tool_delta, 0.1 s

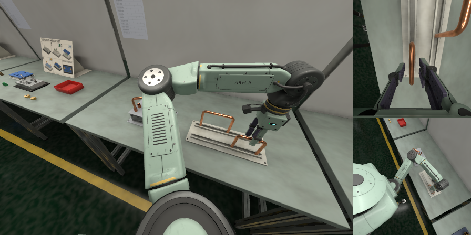R 302 381 279, 0 100 -1, 35 0 94, 34. Base. Camera 492, 0 70 72, 100 0 0

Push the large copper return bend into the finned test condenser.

R500500500499500500466 B500500500
